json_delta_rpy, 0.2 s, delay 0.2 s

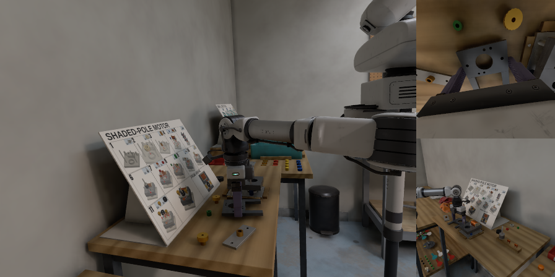R 610 169 20, 0 0 -100, 18 -98 0, 94. Base. Camera 470 806 304, 32 -94 -13, -95 -31 -7

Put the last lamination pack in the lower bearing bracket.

{"arm": {"position": {"x": -14.8, "y": -0.5, "z": 20.2}, "rotation": {"roll": 0.0, "pitch": 0.0, "yaw": 19.8}, "grip": 0.77}}
